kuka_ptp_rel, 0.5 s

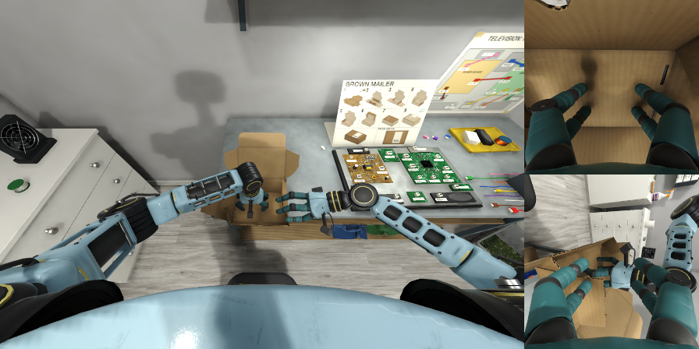R joints 2 57 -35 119 105 -47 -74, 336 -75 145, 2 89 -46, 1 46 89, 60, tips 19 -38 131, 19 38 131, -19 38 131, -19 -38 131. L joints 42 19 -74 90 43 -85 -26, 412 35 18, 5 0 -100, 3 100 0, 63, tips 19 39 131, 19 -40 131, -19 -38 131, -19 38 131. Torso joints 760. Base. Head 0 56. Camera 121 -2 668, 56 0 -83, 0 -100 0

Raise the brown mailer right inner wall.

R: PTP_REL {A1 -2.79, A2 2.35, A3 2.83, A4 -0.98, A5 4.29, A6 -0.89, A7 -4.56}
R: GRIP(37.1)
R: SET_thumb({thumb_x 0.0, thumb_y 11.9, thumb_z 0.0})
R: SET_index({index_x 0.0, index_y -11.9, index_z 0.1})
R: SET_middle({middle_x 0.0, middle_y -12.2, middle_z -0.2})
R: SET_ring({ring_x 0.0, ring_y 11.1, ring_z 0.0})
L: GRIP(63.7)
L: SET_thumb({thumb_x 0.0, thumb_y -1.4, thumb_z 0.5})
L: SET_index({index_x 0.0, index_y 4.4, index_z 0.3})
